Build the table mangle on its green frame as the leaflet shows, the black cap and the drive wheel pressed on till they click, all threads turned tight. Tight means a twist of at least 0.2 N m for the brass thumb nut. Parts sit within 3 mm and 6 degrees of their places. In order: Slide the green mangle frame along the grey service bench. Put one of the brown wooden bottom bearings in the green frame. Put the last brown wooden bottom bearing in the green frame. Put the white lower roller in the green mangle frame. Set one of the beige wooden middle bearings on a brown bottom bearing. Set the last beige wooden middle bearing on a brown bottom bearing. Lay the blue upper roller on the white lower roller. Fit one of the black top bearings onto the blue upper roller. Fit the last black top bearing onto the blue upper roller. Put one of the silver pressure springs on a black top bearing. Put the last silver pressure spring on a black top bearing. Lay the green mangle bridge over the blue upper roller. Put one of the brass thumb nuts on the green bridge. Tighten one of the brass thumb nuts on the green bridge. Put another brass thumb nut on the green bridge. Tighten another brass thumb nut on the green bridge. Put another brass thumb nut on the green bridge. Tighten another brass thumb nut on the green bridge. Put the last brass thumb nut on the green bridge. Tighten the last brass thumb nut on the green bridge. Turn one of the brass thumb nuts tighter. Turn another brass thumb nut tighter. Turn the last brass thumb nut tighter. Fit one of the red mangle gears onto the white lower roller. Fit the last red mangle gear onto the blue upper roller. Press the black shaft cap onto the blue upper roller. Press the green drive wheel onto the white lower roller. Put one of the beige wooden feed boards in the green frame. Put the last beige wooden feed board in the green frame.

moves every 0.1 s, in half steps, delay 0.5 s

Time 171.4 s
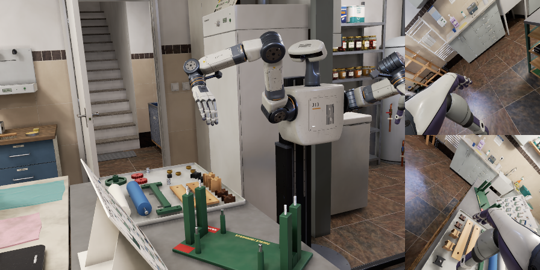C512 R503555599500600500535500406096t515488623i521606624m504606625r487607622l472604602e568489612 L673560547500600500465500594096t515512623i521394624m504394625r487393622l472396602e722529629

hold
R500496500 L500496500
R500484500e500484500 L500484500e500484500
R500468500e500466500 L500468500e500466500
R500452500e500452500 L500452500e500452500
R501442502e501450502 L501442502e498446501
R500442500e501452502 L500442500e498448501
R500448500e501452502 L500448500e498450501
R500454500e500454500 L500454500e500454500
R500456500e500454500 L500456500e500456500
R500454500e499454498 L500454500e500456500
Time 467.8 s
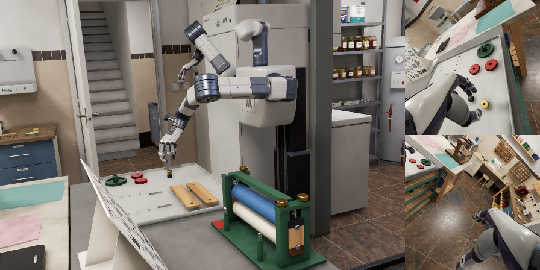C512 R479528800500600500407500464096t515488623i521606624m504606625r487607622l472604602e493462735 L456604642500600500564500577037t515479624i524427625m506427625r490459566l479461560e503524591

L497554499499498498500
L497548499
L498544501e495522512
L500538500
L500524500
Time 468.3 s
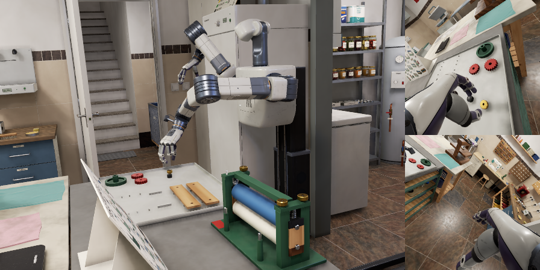C512 R480528800500600500407500464096t515488623i521606624m504606625r487607622l472604602e493462735 L455606642500600500564500577037t515479624i524427625m506427625r490459566l479461560e503525591

hold
hold
hold
Lt500495500i500505500m500504500
hold
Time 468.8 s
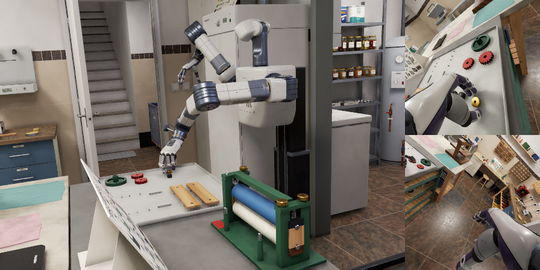C512 R479528800500600500407500464096t515488623i521606624m504606625r487607622l472604602e493462735 L455617642500600500564500577037t515479624i524427625m506427625r490459566l479461560e501532594

Li500505500m500504500
Lt500496500i500505500m500504500
Lt500497500i500505500m500504500
Lt500497500i500505500m500504500
Lt500496500i500505500m500504500
Lt500496500i500505500m500504500
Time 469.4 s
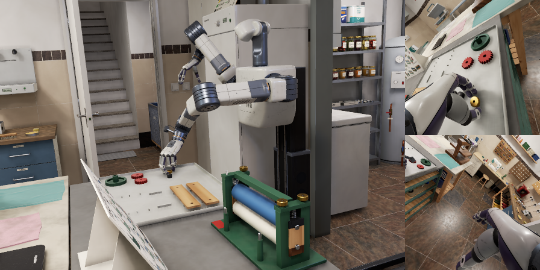C512 R479528800500600500407500464096t515488623i521606624m504606625r487607622l472604602e493462735 L455617642500600500564500577030t515475624i524431625m506430625r490459566l479461560e501532594

Lt500501500i500501500m500505500
Lt500497499i499502499m500501499
Lt501490497i499505498m500503498r500500498l500500498
Lt502483495i499507497m500504497r500500497
Lt501487497i499506499m500504499l501500497
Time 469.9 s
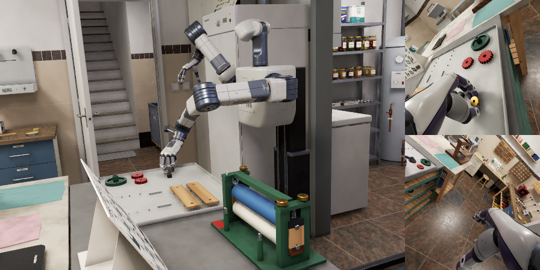C512 R479528800500600500407500464096t515488623i521606624m504606625r487607622l472604602e493462735 L455617642500600500564500577020t515472624i524437626m506436625r490459566l479461560e501532594

Li499506498r500500497
Lm499505498r500500497l501500498
Li499507498l500500498
Lt502489497r500500497l500500498
hold
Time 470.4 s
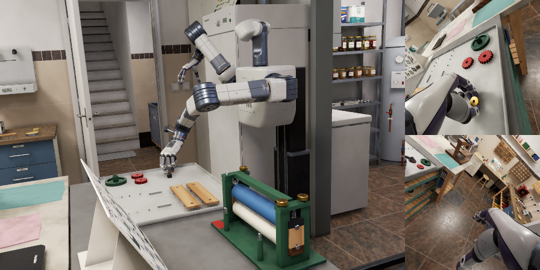C512 R479528800500600500407500464096t515488623i521606624m504606625r487607622l472604602e493462735 L455617642500600500564500577017t515470624i524438625m506437624r490460564l479461558e501532594

Lt502488497r500500497l500499498
hold
L502480496r499499498l500499498
L504440491l500499498
L515412462t502487496i498508497
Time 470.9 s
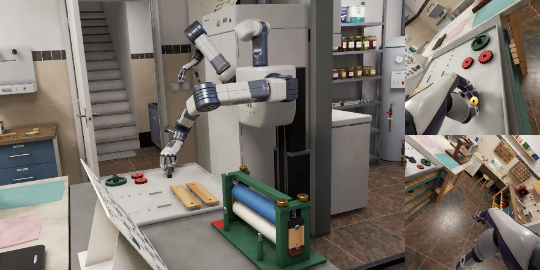C512 R479528800500600500407500464096t515488623i521606624m504606625r487607622l472604602e493462735 L455617642500600500564500577017t514470624i524439625m506437625r491460560l479460555e501532594

L533406421m500505498r500499499l500499499e542424416
L551418383500498500500t502486496m500506498e564428390
L559422367t502485495i499509497r500499499e584432378
L562428363500498500500r500499499e600444378
L561432361e617448382
L561436361499498498500i498509497e627460392
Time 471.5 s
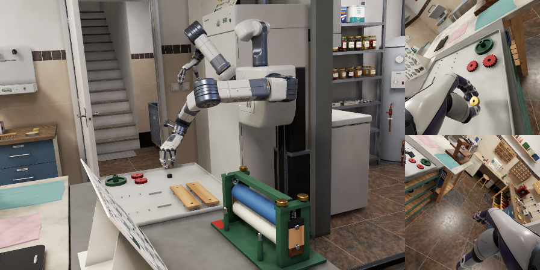C512 R479528800500600500407500464096t515488623i521606624m504606625r487607622l472604602e493462735 L456608640500600500564500577017t515470624i524438625m506437624r490459557l478459552e503527590

L562438358e641472400
L562442358499498498500e652484411
L561446357500498500500e660496424
L562450356e665510438
L564454355500498500500e664528452
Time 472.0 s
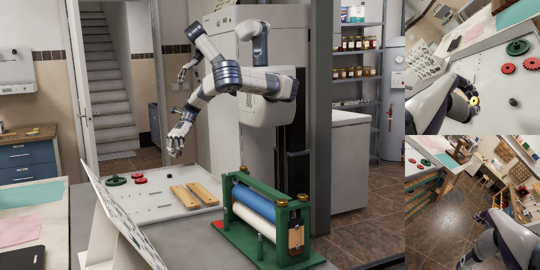C512 R479528800500600500407500464096t515488623i521606624m504606625r487607622l472604602e493462735 L469590609499600500563501578016t515469624i525439625m506437625r490458556l478458551e523512562

L565456352e659538468
L565462352500496500500
L563466353
L565472352
L564476350497498499500
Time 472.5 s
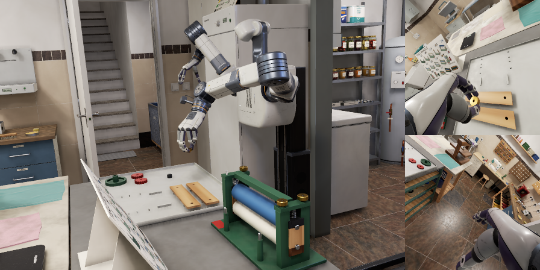C512 R479528800500600500407500464096t515488623i521606624m504606625r487607622l472604602e493462735 L483576575500600500562500579016t515469624i524439625m506437625r490458556l478458551e560508541

L566480349
L561488361
L556500373500498500500
L541518407
L522542450
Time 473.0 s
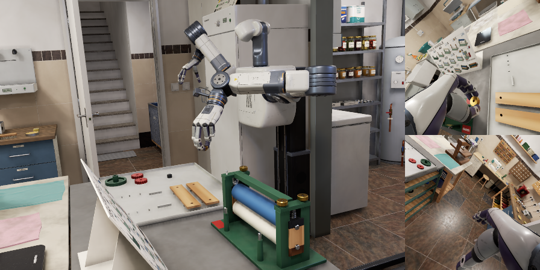C512 R480528800500600500407500464096t515488623i521606624m504606625r487607622l472604602e493462735 L499567540499600501560500580016t515469624i524439625m506437625r490458556l478458551e595521536

L506546483497500499500
L499530498
hold
hold
hold
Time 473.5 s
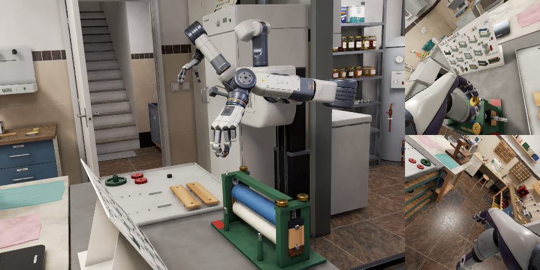C512 R480528800500600500407500464096t515488623i521606624m504606625r487607622l472604602e493462735 L513566508500600501559500581016t515469624i524439625m506437625r490458556l478458551e609531539

hold
L499502503
L499506503
L499510503
L500512500
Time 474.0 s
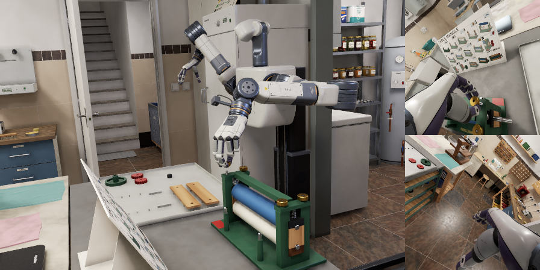C512 R479528800500600500407500464096t515488623i521606624m504606625r487607622l472604602e493462735 L513572506500600500559500581016t515469624i524439625m506437625r490458556l478458551e610532539

L500514500
L500514500
L500514500t501485496i498510497r500499500
L500512500
L500512500
L500508500
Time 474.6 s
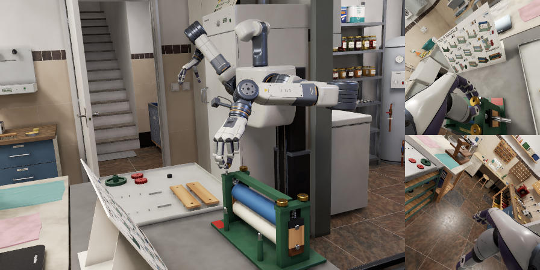C512 R479528800500600500407500464096t515488623i521606624m504606625r487607622l472604602e493462735 L513573506500600500559500581016t515469624i524439625m506437625r490458556l478458551e610532539

hold
hold
Lt501491497i499506498m500504498
Lt500498500i500501500m500501500
Lt500502500i500498500m500498500
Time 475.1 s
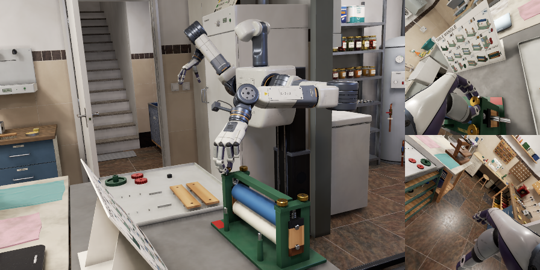C512 R479528800500600500407500464096t515488623i521606624m504606625r487607622l472604602e493462735 L513577506500600499559501581016t514469624i524439625m506437625r490457556l478458551e610532540

Lt500504500i500496500m500496500
Lt500504500i500496500m500496500
L500502500m500497500
Li500497500m500499500r500501502l500501501
Lr500500504l500500503
L497498495t501500500i499498500r500501505l500501503
L488496484m501499501r500503505l501502506
L491494473r500503504
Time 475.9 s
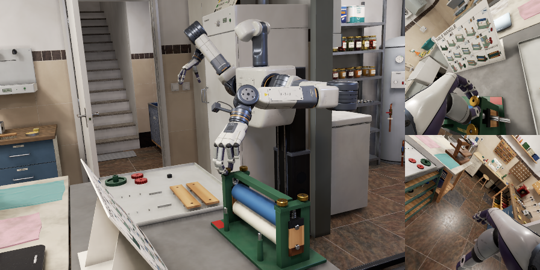C512 R479528800500600500407500464096t515488623i521606624m504606625r487607622l472604602e493462735 L513577506500600500559500581024t514473624i525435625m506434625r490457556l478458551e610532540

L511494466r500502503
L532496475500500500500r500500502l500500502
L542498506t499491499r500500502
L532502535
L501502546t500499500r500500501
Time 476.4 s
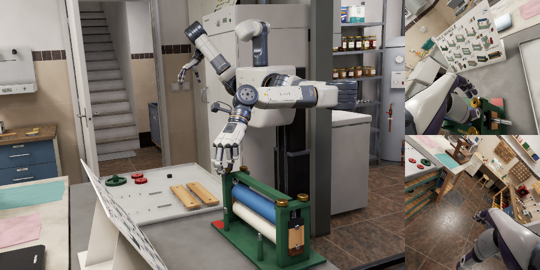C512 R480528800500600500407500464096t515488623i521606624m504606625r487607622l472604602e493462735 L512577505500600500559500581030t515477625i524432625m506432625r490459562l479460556e610532539

L470500540
L451500540
L449500527i500509499
L451498498i500507499m500505499
L467498471i500501500m500507498
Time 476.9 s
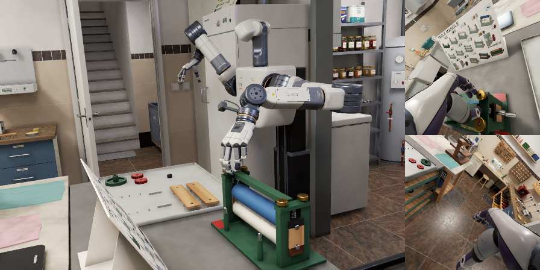C512 R480528800500600500407500464096t515488623i521606624m504606625r487607622l472604602e493462735 L519577505500600500559500581028t515473624i524430626m506431626r490460565l479461559e614534541

L500500456m500502499
L529502458
L547500461m500499500
L552500475t493498500
L554502501t490495499
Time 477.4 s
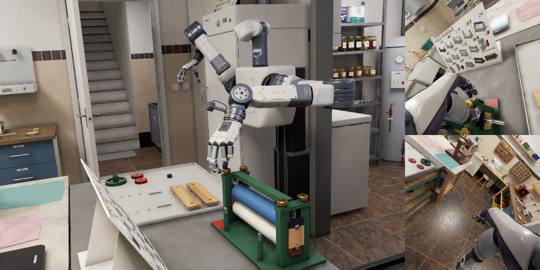C512 R479528800500600500407500464096t515488623i521606624m504606625r487607622l472604602e493462735 L508576509500600500559500581027t515474624i524433625m506431626r490460565l479461559e607530539

L536504530t491491498
L501504541t498498499
L468500541t501500500
L450500542
L446500531i501508498
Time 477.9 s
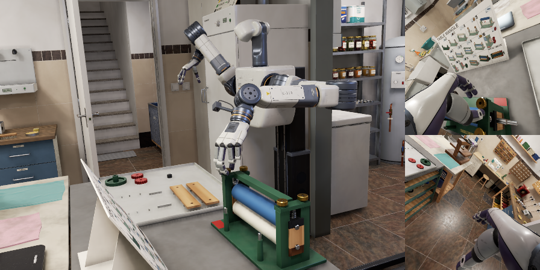C512 R479528801500600500407500464096t515488623i521606624m504606625r487607622l472604602e493462735 L515576502500600500559500581031t517478625i524432626m506432625r490460565l479461559e610532539

L451500498i500506498
L468500468i500501500m501507499
L502500455m500502500
L530500460i500499501
L546498464t499500500m500499500
